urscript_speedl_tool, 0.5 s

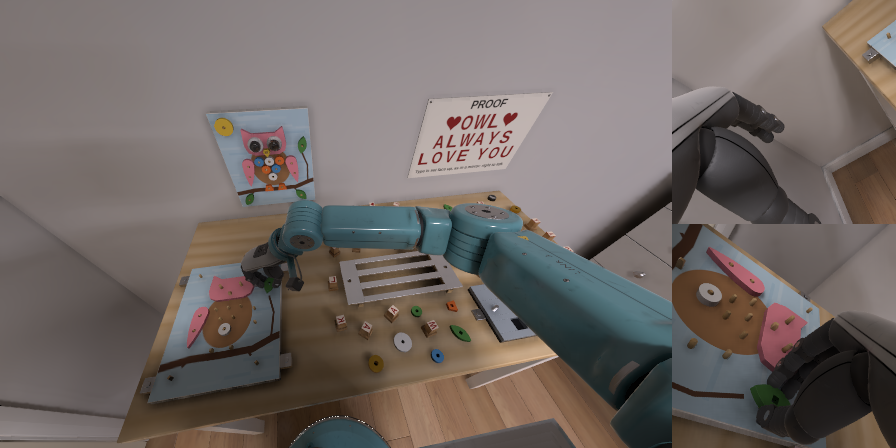R -160 473 268, 0 100 0, -99 0 16, 17, tips 15 30 124, 22 61 125, 4 62 125. L -492 352 44, 0 100 0, 32 0 -95, 96, tips 15 12 123, 21 -106 124, 4 -106 125. Base. Head -9 46. Camera 519, 0 72 70, 100 0 0

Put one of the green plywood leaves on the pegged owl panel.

speedl(in_tool([-0.001, 0.000, 0.017, 0.00, 0.00, -0.01]), a=5) # right
rq_move(249) # right
set_thumb([0.000, 0.000, 0.000]) # right
set_index([0.000, 0.000, 0.000]) # right
set_middle([0.000, 0.000, 0.000]) # right
speedl(in_tool([0.000, 0.000, 0.000, 0.00, 0.00, 0.00]), a=5) # left
rq_move(0) # left
set_thumb([0.000, 0.000, 0.000]) # left
set_index([0.000, 0.000, 0.000]) # left
set_middle([0.000, 0.000, 0.000]) # left
set_base([0.000, 0.000, 0.000])
set_head([0.00, 0.00])
